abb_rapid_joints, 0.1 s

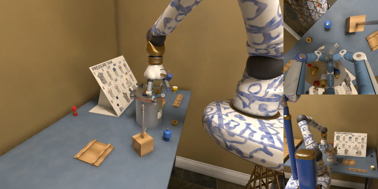R joints -56 37 -66 121 44 52 -55, 435 20 171, -1 1 -100, 95 32 -1, 11, tips 0 -14 131, 14 5 132, -11 5 128. Torso joints 582. Base. Camera 276 649 453, 30 -87 -38, -94 -33 0
MoveAbsJ [-56.0,36.7,-66.2,121.4,44.4,52.3,-55.5], vmax, fine, tool0;
g_MoveTo 11.2;
Set_thumb [0.0,-14.1,131.4];
Set_index [13.7,5.0,131.9];
Set_middle [-10.9,5.2,128.2];
Set_torso [582.4];
Set_base [0.0,0.0,0.0];

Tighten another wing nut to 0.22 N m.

MoveAbsJ [-58.8,41.4,-71.4,121.2,49.5,56.3,-34.1], vmax, fine, tool0;
g_MoveTo 0.0;
Set_thumb [0.0,-0.1,121.4];
Set_index [-8.3,-4.0,113.9];
Set_middle [3.1,-1.8,117.2];
Set_base [0.0,0.1,0.0];
